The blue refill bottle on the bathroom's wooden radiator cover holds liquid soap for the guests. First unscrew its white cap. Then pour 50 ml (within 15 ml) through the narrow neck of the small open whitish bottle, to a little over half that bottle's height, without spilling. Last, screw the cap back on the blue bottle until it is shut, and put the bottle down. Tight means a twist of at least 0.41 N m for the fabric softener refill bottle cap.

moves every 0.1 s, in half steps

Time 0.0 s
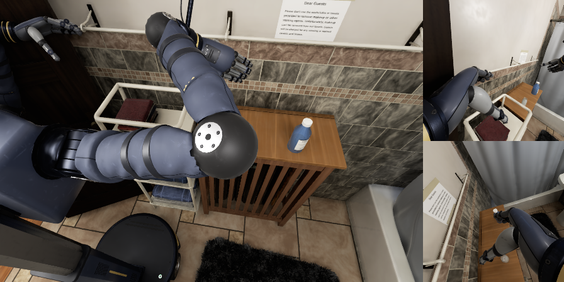C553 R512583388532560573585516449096t515488623i521606624m504606625r487607622l472604602e503559293 L378585418579557478450539423096t515512623i521394624m504394625r487393622l472396602e298642396

hold
R498500501501500502500
R495504507504498507500 L500500500
R489510517510496515500
R480516531517494525500e513522507
R470518542523490535500e514528511
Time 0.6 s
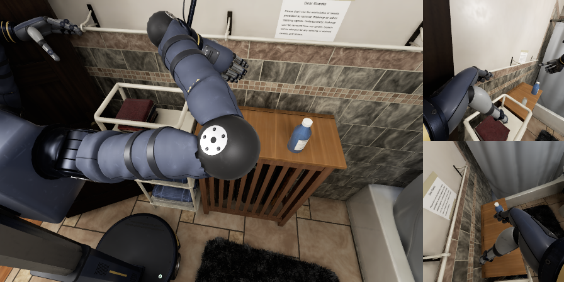C553 R509585392524557578584529453096t515488623i521606624m504606625r487607622l472604602e505562294 L378585418579557477450539423096t515512623i521394624m504394625r487393622l472396602e298642396

R459518551529490548500e521542514
R449512558537490558500e524554517
R440506563541490571500e524564521
R435492565545490583500e524574521
R433474562549492594500
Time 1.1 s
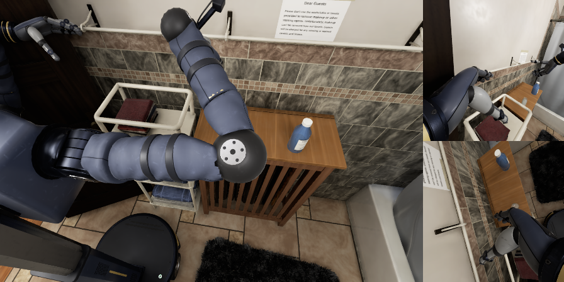C553 R494586409490530595552583480096t515488623i521606624m504606625r487607622l472604602e511576299 L378585418579557477450539423096t515512623i521394624m504394625r487393622l472396602e298642395

R439454556549496608500
R452432547548498619500
R475414535549498630500e506614529
R508402520548498640500e499626532
R551400503545498648500e489626526
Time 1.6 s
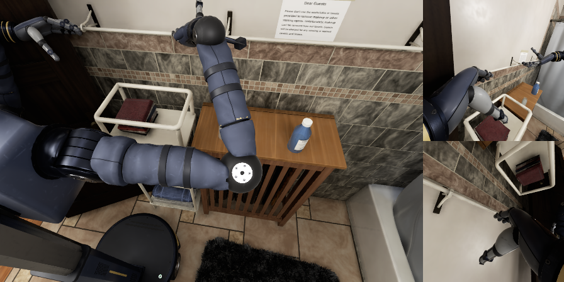C553 R485565420492469595446581522096t515488623i521606624m504606625r487607622l472604602e513602306 L378585418579557477450539423096t515512623i521394624m504394625r487393622l472396602e298642396

R595404487545498652500e479622524
R636428470543496658500e469620523
R672462454544494659500e459618517
R701508441546494659500
R716556431547494656500
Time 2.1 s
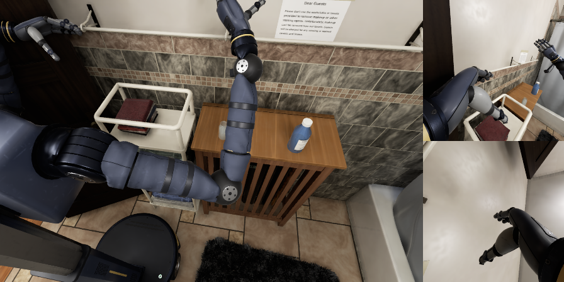C553 R525550410550463579419447526096t515488623i521606624m504606625r487607622l472604602e505633310 L378585418579557477450539423096t515512623i521394624m504394625r487393622l472396602e298642396

R715608424550494652500
R701654418552498644500
R675694416553502637500
R642720417551506629500
R605734421548510619500e428564504
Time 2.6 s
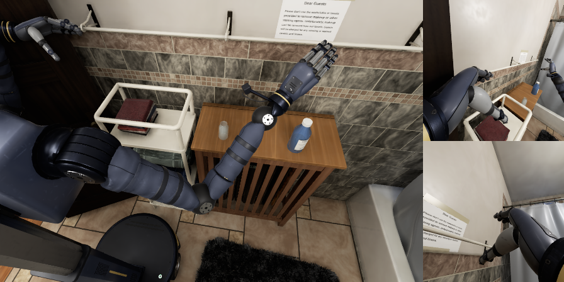C553 R576595388567510574534408482096t515488623i521606624m504606625r487607622l472604602e487656312 L378585418579557477450539423096t515512623i521394624m504394625r487393622l472396602e298642396

R570734426544514608500e431554502
R539724432541516596500e436546502
R513702442536516583500e442538501
R496674453530516570500e451530501
R487642462523514558500e460522501
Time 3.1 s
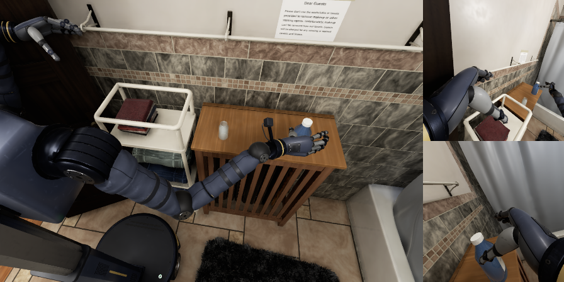C553 R585652371556535575583475450096t515488623i521606624m504606625r487607622l472604602e470668312 L378585418579557477450539423096t515512623i521394624m504394625r487393622l472396602e298642396

R483608471518512543500e469514500
R484572479510508528500e478510500
R490538489506504515500e489506501
Re498502501
R500502500
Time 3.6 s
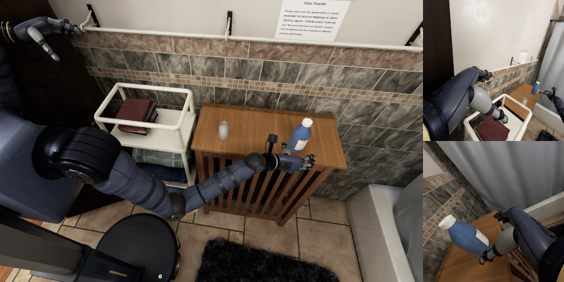C553 R582670367551540576583500444096t515488623i521606624m504606625r487607622l472604602e465671312 L378585418579557477450539423096t515512623i521394624m504394625r487393622l472396602e298642396

hold
hold
R500498509
R502498521
R507502535
R513504547
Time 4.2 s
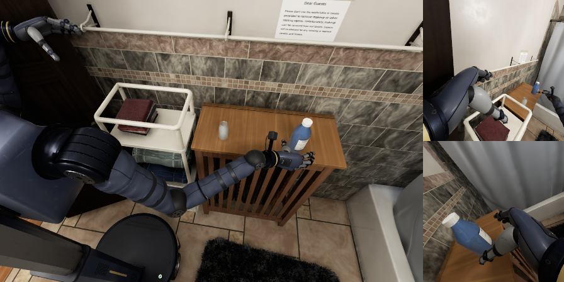C553 R582670371551540576583500444096t515488623i521606624m504606625r487607622l472604602e466670316 L378585418579557477450539423096t515512623i521394624m504394625r487393622l472396602e298642396

R520508555
R526510559e523482553
R529512555e526478550
R528512546e524476546
R523512535e520480539
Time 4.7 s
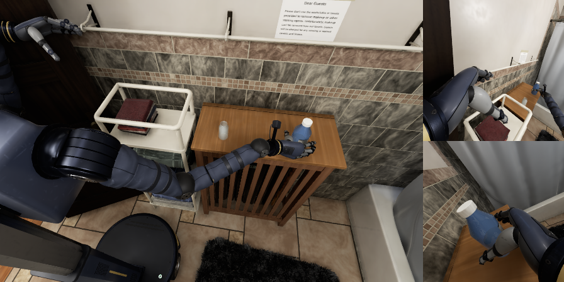C553 R589673385551540576583500444096t515488623i521606624m504606625r487607622l472604602e472665329 L378585418579557477450539423096t515512623i521394624m504394625r487393622l472396602e298642395

R516506527e516482530
R512502519e511488521
R507502510e507492514
R503502505e504496507
Re501498502
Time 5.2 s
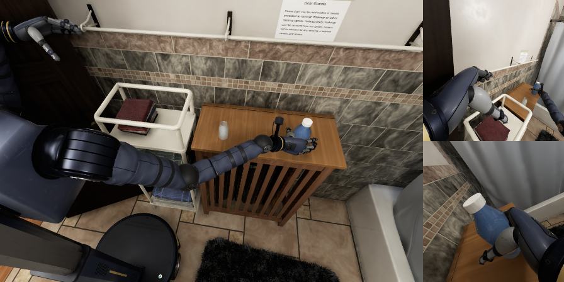C553 R593674390551540576583500444096t515488623i521606624m504606625r487607622l472604602e474662334 L378585418579557477450539423096t515512623i521394624m504394625r487393622l472396602e298642395

hold
hold
Rt500505501i500495501m500495500r500495500l500497502
hold
Rt500505501i500494501m500495500r500495500l500497502
Rt500506500i500494500m500495500r500495500l500496502
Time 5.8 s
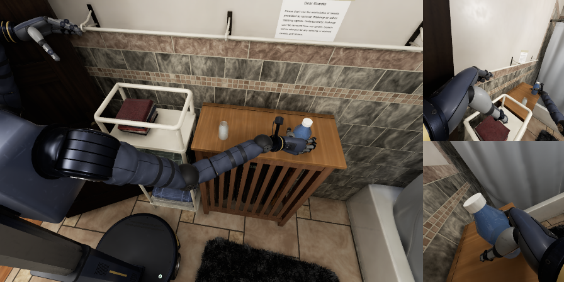C553 R593674390551540576583500444092t515494624i521599626m504601625r488601622l472601604e474662334 L378585418579557477450539423096t515512623i521394624m504394625r487393622l472396602e298642395

Rt500506500m500495500r500495500
Rt500505500i500496500m500495500r500495500l500497501
Rt500505500i500495500m500495500r500495500
Rt500506500i500495500m500495500r500495500
Rt500506500i500496500m500495500r500495500l500494503
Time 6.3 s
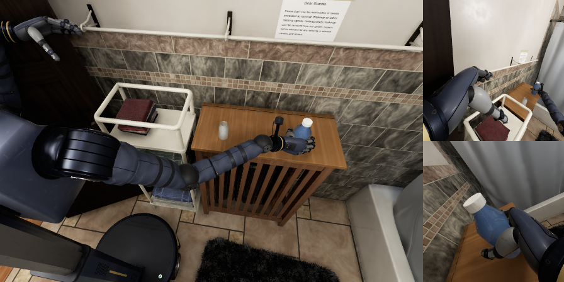C553 R593674390551540576583500444074t515503624i521591625m504593625r488593622l472597606e474662334 L378585418579557477450539423096t515512623i521394624m504394625r487393622l472396602e298642395

Rt500505500i500495500m500495500r500495500l501486504
Rt500505500i500495500m500495500r500495500
Rt500505500i500495500m500495500r500495500
Rt500505500i500495500m500495500r500495500l500501500
Rt500504500i500495500m500495500r500495500
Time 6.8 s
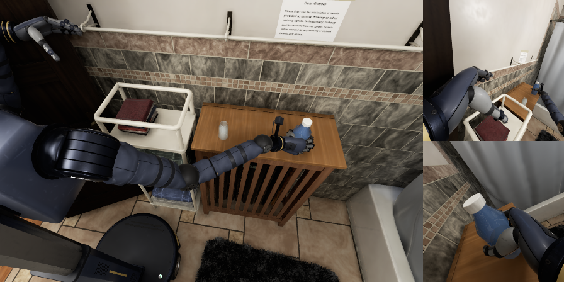C553 R593674390551540576583500444059t515510624i521583625m504585625r488585622l473585609e474662334 L378585418579557477450539423096t515512623i521394624m504394625r487393622l472396602e298642395

Rt500505500i500495500m500495500r500495500
Rt500499500i500495500m500495500r500495500l500501500
Ri500495500m500495500r500495500
Ri500495500m500495500r500501500
Ri500495500m500495500r500501500
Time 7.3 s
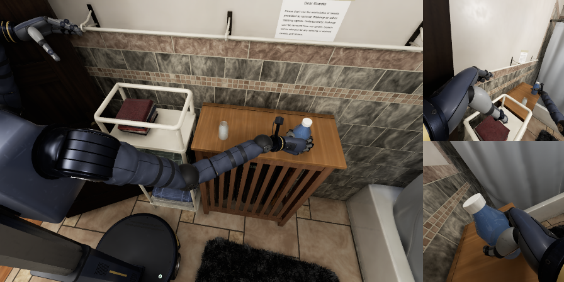C553 R593674390552540576583500444052t515509624i521576625m504577625r488581622l473587609e474662334 L378585418579557477450539423096t515512623i521394624m504394625r487393622l472396602e298642395

Ri500495500m500495500
Ri500501500m500495500
Ri500501500m500498500
Rt501523498i500489498m500496499r500497500
Rt503543489i500477494m500490496r500495499l500499500
Rt505555479i499471490m500484494r500492499l500498501
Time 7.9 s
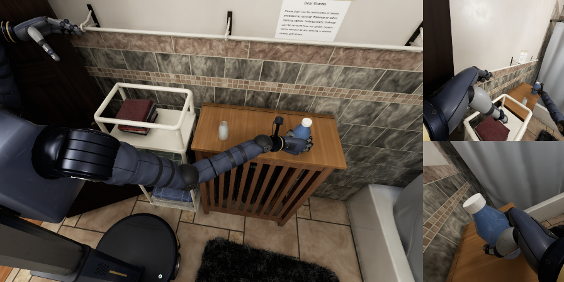C553 R592674390551540576583500444042t515515624i521572625m504574625r488581622l473587609e474662334 L378585418579557477450539423096t515512623i521394624m504394625r487393622l472396602e298642395

Rt505550481m500483494r500491499
Rt505545483
Rt504545483i500474493m501483494r501490499l501500500
Rl500501500
hold
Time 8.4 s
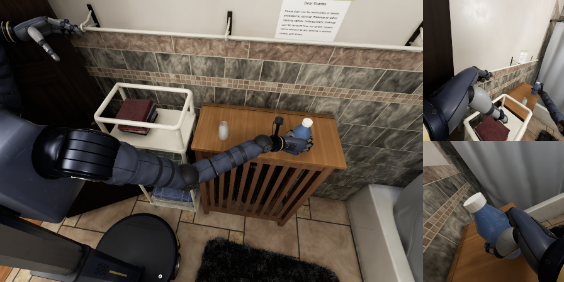C553 R593674390552540576583500444038t516518622i521570624m505573625r488579622l473587610e474662334 L378585418579557477450539423096t515512623i521394624m504394625r487393622l472396602e298642395

hold
R499490498 L503500496498498496500t500492501i500508501m500508500r500509500l500506503
R496480497499500498500 L508502494495498494500t500489501i500512501m500512500r500512500l500509505
R495462498501496497500 L516504487491496487500t500488501i500513501m500512500r500512500
R492450497499490498500 L521506484486494482500t500488500i500511500m500512500r500512500l501506503
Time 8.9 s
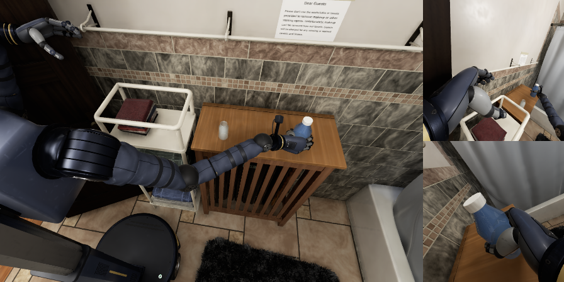C553 R592671390551540576583499445035t515520622i521569623m505570624r488578622l472588610e474663333 L380586417582552477453538420081t515501624i521406626m504405625r488405622l472403606e300644394

R488442495499480498500i499476493m500488495r500491498l501498500 L524508481484494479500t500488500i500511500m500512500r500512500l501509503
R483442493499472498500 L527510479483494480500t500494500i500502500m500502500r500506500l500507502
R476446492496468497500 L527512477482494482500t501476498i500511499m500506499r500505500l500507501
R471448492495466496500 L525512478485496483500t500497500i500502500m500501500l499502499
R467452492494466497500e541466400 L526512480483496484500t501478497i500514499m500509499
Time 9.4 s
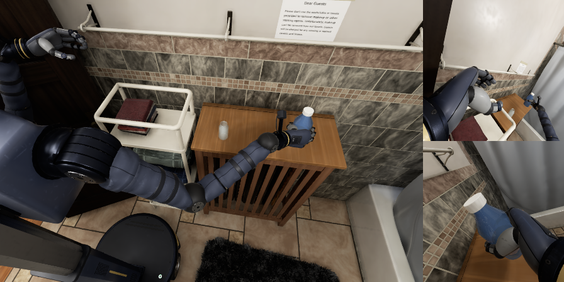C553 R586657389532541585594496466034t516520622i520569623m505569624r488577621l472588610e482660313 L388588411591533475464533413047t516480624i521420625m504416625r488417622l473416611e306655386

R461454491495466498500 L526514480483496484500t499509500i500498500m500502500l499498499
R458456488495466498500 L525514478484498486500l500499499e519526472
R454458485494468497500t503543484i500477494r500491498 L525514478484500490500e501518479
R450462486491468496500 L526516480484500490500e504516478
R447464485491466496500 L526518480485500492500e504516478
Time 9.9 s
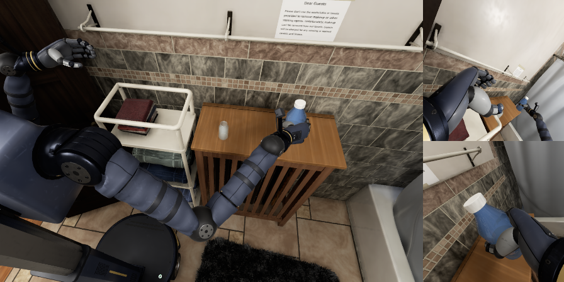C553 R573647386507546588600492496034t516520622i521569623m505569624r488577621l472588610e490649290 L395591406595518473469522408055t515488624i521418625m504418625r488417622l473416609e311661379

R444468484492466497500 L527518479485500492500e501512484
R442470483492466497500 L529518478486500494500e505512484
R438472480489468497500 L531520477485502497500e505510488
R437474479489468497500 L531520477486502498500e501504493
R434480478489468497500t502543485i499478494l501499500 L529522478486502498500e507506492
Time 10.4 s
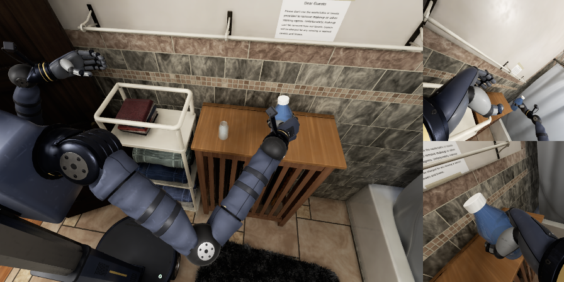C553 R556640382483554582596491526034t516520622i521568623m505569624r488577621l472588610e491639276 L404596400595509470469510405055t515489624i521418625m504418625r488417622l473416609e312664375

R432482477487468497500 L531520477487502500500e508504494
R431484475487468497500 L533522476486504503500e504498503
R431486475487466497500 L533524476487504505500e498494510
R429490476486468498500 L533524476485504506500e498492514
R426492475484468499500 L535524475486504507500e502488517
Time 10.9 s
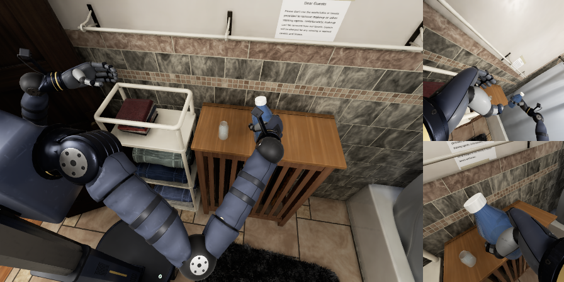C553 R536638375461564567584494554034t516520622i520569623m505569624r487576621l472588610e489636269 L413602393594507466466497406055t515489624i521418625m504418625r488417622l473416609e313664376

R424496474484468499500 L535526475487504509500e504486521
R423498472484468499500 L535526475488504511500e506484524
R423500472484470499500 L535526475488504511500e508482528
R424502474482470500500t501543485r501491498l502500500 L535526475489504513500e511478530
R424506474480470501500e496502497 L533528476488504515500e513474534
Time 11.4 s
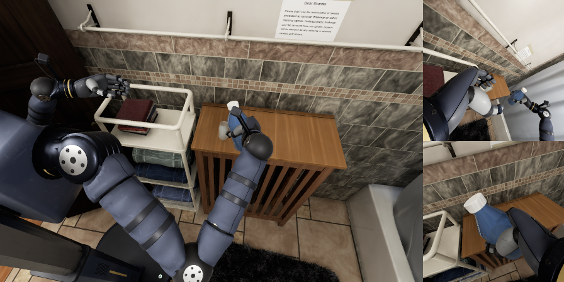C553 R515638368446572543565504576034t516520622i520569623m505569624r487577621l472588610e487633264 L422609386591512461464482409055t515489624i521418625m504418625r488417622l473416609e315659383

R423506472479470499500e496512505 L533530476489504517500e516472535
R423510472479470499500 L532530474487504518500e517468536
R423512472480472501500 L529530474488506520500e520464539
R423514472479472502500e500500500 L527530475489506522500e524462537
R423516472477472503500e503510510 L527530475490504523500e532468531
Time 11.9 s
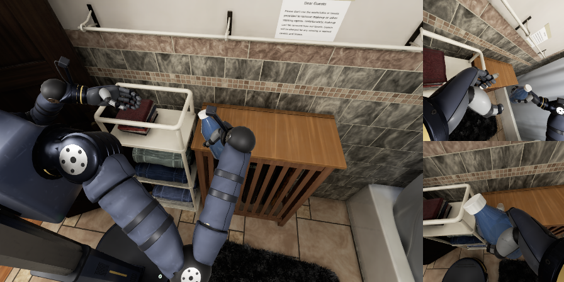C553 R493642359437577513542520588034t514520622i520569623m505569624r488577621l473589609e486634264 L431618379587523455464465413055t515489624i521418625m504418625r488417622l473416609e320651392

R425518473477472503500 L526530475490504523500e534464530
R426522475477474503500 L521530476489504526500e531458534
R426524475475474504500 L518530477490504528500e536460526
R426526475474474502500t504542486i500479495l500498501 L515530477491504530500
R428528474474474502500e515498515 L512528476490502532500
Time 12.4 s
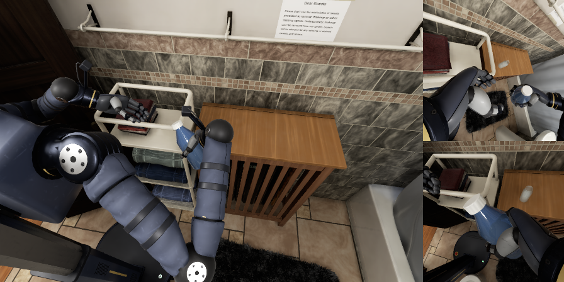C553 R472649351436574479519541589034t514520622i520569623m505569624r488577621l473589609e488630264 L436627372577538450472449419055t515489624i521418625m504418625r488417622l473416609e330642399

R431530475475476504500e514506522 L509526478490502532500
R433532479473476505500e524490521 L505524479491502534500
R435534479473478505500 L501522479492502536500e541454517
R440532479473480505500 L496518479493502535500e535438525
R445532481475482504500 L492514484494502532500e528436524
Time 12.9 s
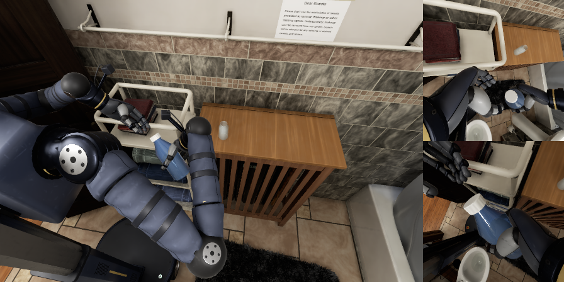C553 R455657344440562449498563578034t514520622i520569623m505569624r488577621l473589609e495627271 L437634366562556445490436424055t515489624i521418625m504418625r488417622l473416609e341631403

R460524487481486503500 L492508488495502525500e520448517
R476514492489492501500 L495504494498502517500e514464511
R489506497t505542486m499488495l500499500 L496502497e507480505
R496500500500500500500 L496498497499500503500e501494502
L497498499
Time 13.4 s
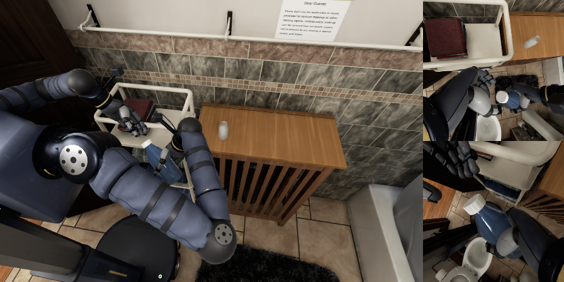C553 R449661341443555439491570571034t514520622i520569623m503569624r488577621l473588609e500623276 L435636365553563443498433425055t515489624i521418625m504418625r488417622l473416609e344623405

R500498500t506542486l499498501
L500502500
L503504496502498499500e501494502
Rl500499500 L503506489e504488503
L509512482504496498500e505480506
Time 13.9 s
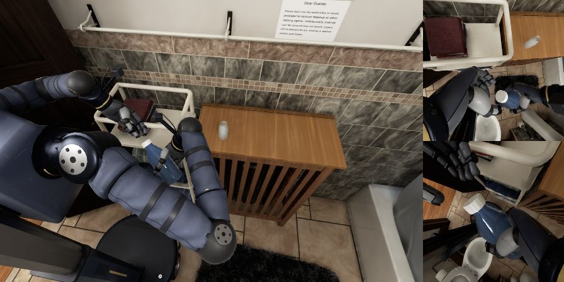C553 R449661341443555439491570571034t515520622i520569623m503569624r488576621l472589609e500623276 L436637364553563444499434425055t515489624i521418625m504418625r488417622l473416609e344622405

L512518476503494496500e508472507
L513520477503496496500e510470506
Rt503542486m501489495r500491498l501500500 L512518480504498498500e512470505
L511514486502498499500e513474503
L509508491e508480503
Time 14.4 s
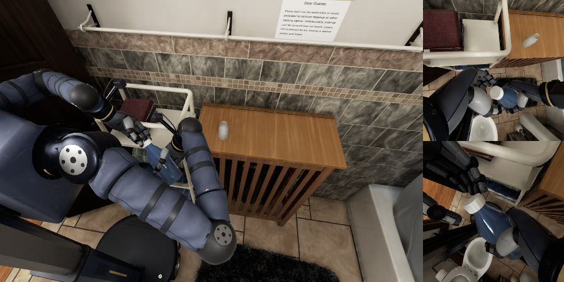C553 R449661341443555439491570571034t515520622i520569623m504569624r487576621l472589609e500624276 L439642358557563447500436423055t515489624i521418625m504418625r488417622l473416609e347614407

L504504495e504492500
Le502498499
hold
hold
Lt500495500i500504500m500504500r500504500l500506500
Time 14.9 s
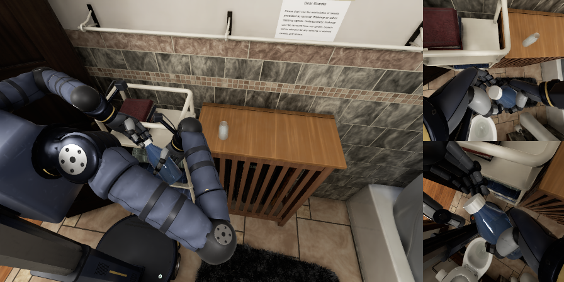C553 R449661341443555439491570571034t515520622i520569623m504569624r487576621l472589609e500623276 L440642358557563447500436423055t515489624i521418625m504418625r488417622l473416609e348613407

Lt500494500i500505500r500505500
Li500505500m500504500r500505500l500506500
Lt500496500i500505500m500504500r500505500l500506500
Lt500496500i500505500m500504500r500505500l500506500
Rt503542487r501490497 Li500505500m500504500r500505500l500506500
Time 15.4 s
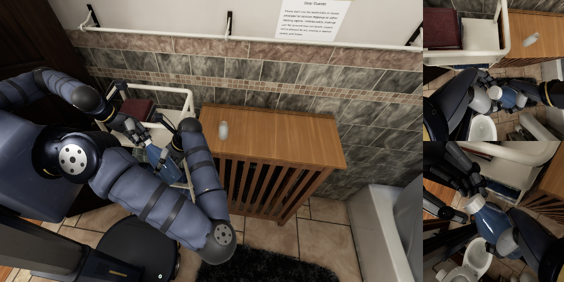C553 R449661341443555439491570571034t515520622i520569623m504569624r487576621l472589609e500623276 L440642358557563447500436423040t515481624i521427625m504425625r488426622l473427609e348613407

Lt500496500i500505500m500504500r500505500l500506500
Li500505500m500504500r500505500l500505500
Lt500496500i501500500m500504500r500505500l500505500
Lt500496500i500499500m500504500r500505500l500505500
Lm500504501r500505500l500505500
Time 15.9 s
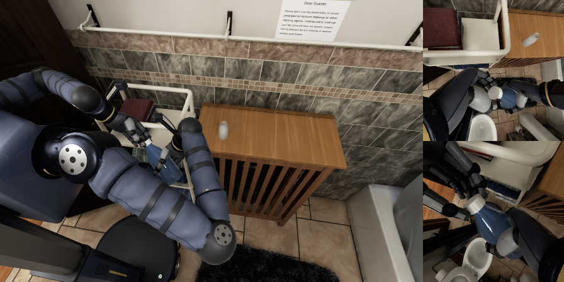C553 R449661341443555439491570571034t514520622i520569623m504569624r488576621l472590609e499623276 L440642358557563447500436423032t515476624i521429625m504430625r488434622l472435609e348613407

Lt500496500m500499500r500505500l500504500
Lt501485496i500509498m500503498r500501500l500497500
Lt503471490i499517496m500508497r500499500
Rr500491497l499500500 L498500501496496505500t505461483i499523493m500513496e503492501
L498500501477476521500t504470488i499519494m500511496e513446507
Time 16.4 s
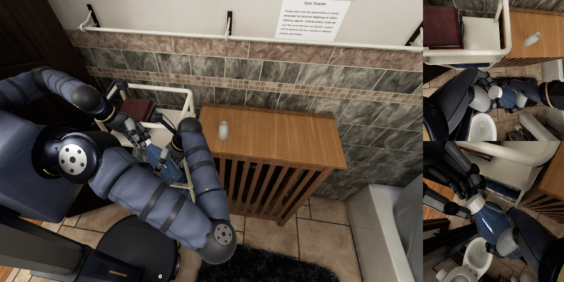C553 R449661341443555439491570571034t514520622i520569623m504569624r487576621l472590609e500623276 L440642358557563447505433426027t514472623i521430625m503431625r488435622l472433609e348612407

L498502501458452540500t505468487i499521494m501512496r500501500l500501500e527406504
L499502503447440550500t507464484i499523493m501514496e527404500
R503500501502500499500e497506499 L499502503444438552500t511460481i498524492m501516495e523434493
R501498502e496504497 L496500502444440552500t517458479m500517494
L494498501444440552500t522458479m500518493
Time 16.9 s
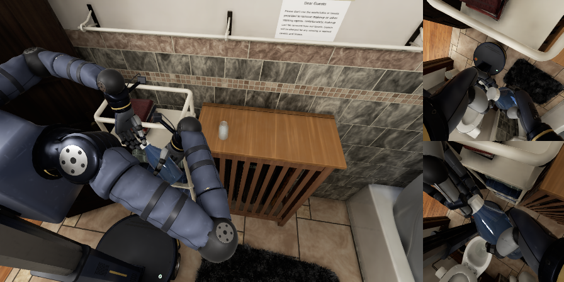C553 R448661341445555437490571570033t513520622i520569623m504568624r487576620l472591609e500623277 L440643359557564448565426481021t496470621i522438624m505429626r488436622l472434609e355595406

L493500499441438551500t528458479i498518493m500519493
L494498497441438551500t533458478m499519492r500507498
Rt507542487l500499500 L495498496441438551500
L496498497441438551500r500504499
Ri501480496 L496502500441438551500t515459477i497528489m501517493r500495501
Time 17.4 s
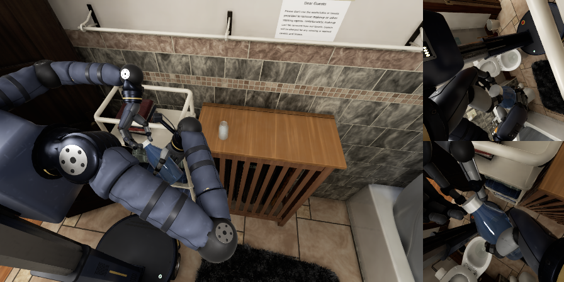C553 R449661341444555438491570570033t516520622i520569623m504567623r487575620l472589609e500623276 L440642358557564448580472553023t525469623i522428626m502434624r488442620l472434609e357605405

L494504501443438550500t504461480i498531488m502512495
L494504501444440549500t499462481m502510496r500496501
L496504500444440549500r500505499
L496504500445440551500t498461480
L496502497448444547500t498460480i496529489r500503499
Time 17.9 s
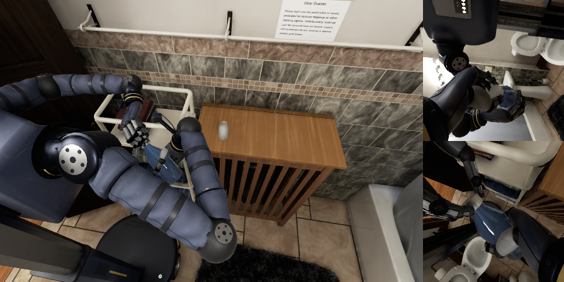C553 R448661341444555438491570571034t516520622i522569624m504567623r487575620l473590609e500623276 L439642358556563447535539585024t524471623i524430626m503434624r487442620l472434609e347619405

Rt502542486 L496502497467464528500r500495501
Ri498478494l499500500 L496502497488486511500
Lm501512495r500498501
Lt502460480m501513495r501505499
Ri499480496 Lt501468487i497522493m501510497r500504499
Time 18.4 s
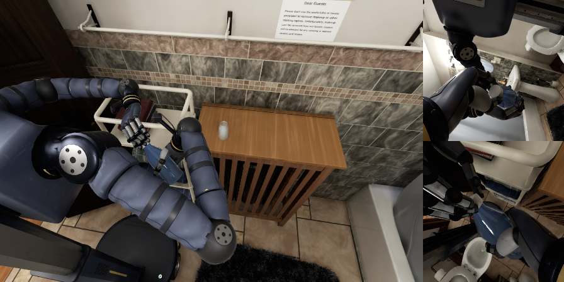C553 R449661341444555438491570571033t514520622i521569623m504567623r487576620l472591609e500624276 L439642358557563447522550584025t520471624i524430626m503433625r488440621l472434609e342622406

Lt500489497i498508498m501503499r500499500
Lt501501500i500499500m500499500r499495501l500499500
Lt501501500i501498500m500498500r500494501l500497500
Lt501502499i501497500m500497500r500494500l500496500
Lt501502499i501496500m500496500r500495500l500495500
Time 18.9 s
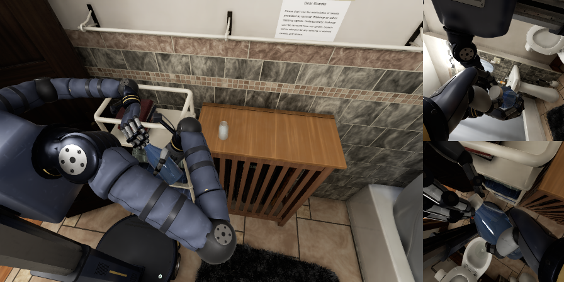C553 R449661341444555439491570571033t514520622i521570624m504567623r487576620l472591609e500624276 L439643358557563447522550584032t520475624i524427626m503430625r488433621l472431609e342623406

Lt498513500i499489500m500487500r500487500l500487500
Lt496514500i498493499m500490500r500488500
Lt496509501i498497500m501495501r500491500
Rt505542487i500478495 Lt497502500i498501500m501500500
L498500501504504495500t498498500
